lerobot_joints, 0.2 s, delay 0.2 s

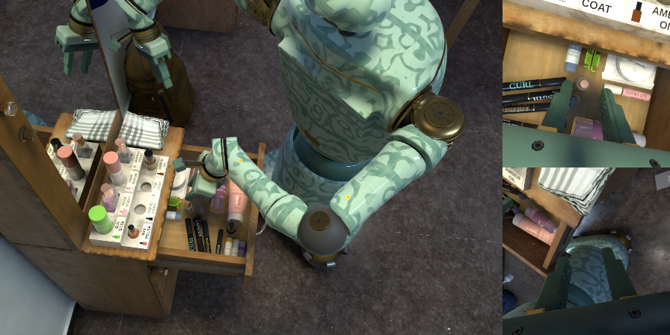R joints 8 72 22 126 139 -115 -105, 408 -346 256, 1 41 -91, -7 -91 -41, 36. L joints 99 6 -105 98 75 -73 -102, 513 -94 127, 30 -29 -91, -72 -70 -1, 31. Torso joints 130. Base. Camera 801 358 1133, -39 -35 -85, -75 65 8
{"right_j1.pos": 7.5, "right_j2.pos": 71.8, "right_j3.pos": 21.6, "right_j4.pos": 126.2, "right_j5.pos": 138.9, "right_j6.pos": -115.1, "right_j7.pos": -104.6, "right_grip.pos": 33, "left_j1.pos": 99.1, "left_j2.pos": 6.1, "left_j3.pos": -104.8, "left_j4.pos": 98.4, "left_j5.pos": 75.0, "left_j6.pos": -72.6, "left_j7.pos": -102.4, "left_grip.pos": 28, "t1.pos": 129.5, "forward.pos": 0.0, "left.pos": 0.0, "turn_left.pos": 0.0}

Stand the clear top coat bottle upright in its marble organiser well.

{"right_j1.pos": 7.5, "right_j2.pos": 71.7, "right_j3.pos": 21.6, "right_j4.pos": 126.2, "right_j5.pos": 138.9, "right_j6.pos": -115.1, "right_j7.pos": -104.6, "right_grip.pos": 33, "left_j1.pos": 96.7, "left_j2.pos": 4.3, "left_j3.pos": -106.5, "left_j4.pos": 93.9, "left_j5.pos": 77.0, "left_j6.pos": -71.9, "left_j7.pos": -105.9, "left_grip.pos": 28, "t1.pos": 129.5, "forward.pos": 0.0, "left.pos": 0.1, "turn_left.pos": 0.0}
